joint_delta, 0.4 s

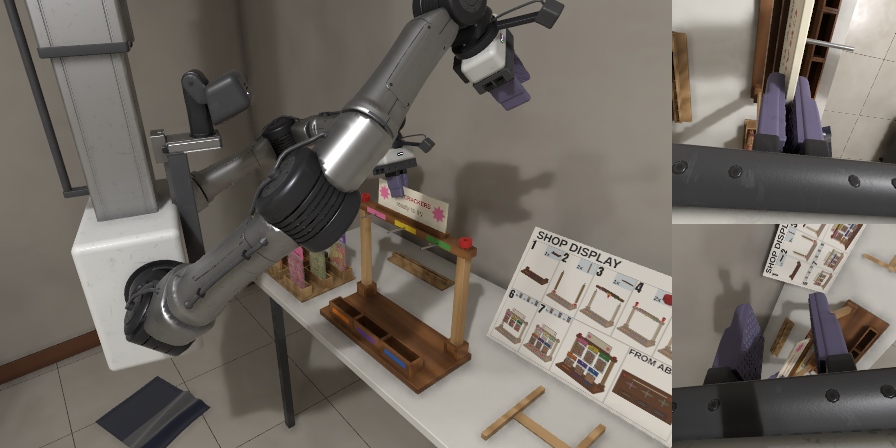R joints 140 34 -101 56 -82 86 65, 611 -330 660, 71 0 -71, -49 -72 -49, 38. L joints 109 18 -86 73 113 -85 -13, 586 5 371, 6 -35 -93, -95 -30 5, 4. Torso joints 187. Camera 120 -941 801, 27 86 -44, 94 -32 -4

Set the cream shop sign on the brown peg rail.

R500500500501500500500500 L503508492535470521515496
